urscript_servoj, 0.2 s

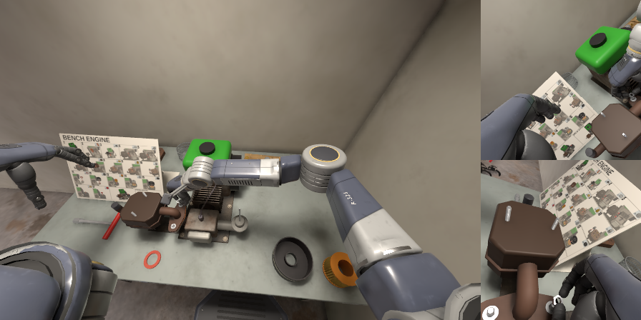R joints -12 79 -97 72 71 -43 35, 386 257 131, -16 9 -98, 50 87 0, 2, tips 18 34 106, 18 58 108, 7 43 68, -10 41 61, -21 40 55. L joints 102 73 -39 110 95 -107 -7, 298 435 362, 0 0 -100, -99 17 0, 96, tips 15 12 123, 21 -106 124, 4 -106 125, -13 -107 122, -28 -104 102. Torso joints 553. Base. Head 5 47. Camera 112 9 674, 68 5 -73, 8 -100 0
servoj([-0.2136, 1.3818, -1.6860, 1.2632, 1.2339, -0.7563, 0.6049]) # right
rq_move(251) # right
set_thumb([0.018, 0.034, 0.106]) # right
set_index([0.018, 0.058, 0.108]) # right
set_middle([0.007, 0.043, 0.068]) # right
set_ring([-0.010, 0.041, 0.061]) # right
set_little([-0.021, 0.040, 0.055]) # right
servoj([1.7835, 1.2667, -0.6724, 1.9255, 1.6571, -1.8676, -0.1229]) # left
rq_move(0) # left
set_thumb([0.015, 0.012, 0.123]) # left
set_index([0.021, -0.106, 0.124]) # left
set_middle([0.004, -0.106, 0.125]) # left
set_ring([-0.013, -0.107, 0.122]) # left
set_little([-0.028, -0.104, 0.102]) # left
set_torso([0.553])
set_base([0.000, 0.000, 0.0000])
set_head([0.0806, 0.8207])

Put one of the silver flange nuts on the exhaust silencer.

servoj([-0.2177, 1.3612, -1.6913, 1.2466, 1.2241, -0.7427, 0.5961]) # right
rq_move(255) # right
set_thumb([0.018, 0.036, 0.105]) # right
set_index([0.019, 0.055, 0.106]) # right
set_middle([0.007, 0.044, 0.067]) # right
set_base([0.000, 0.000, -0.0002])
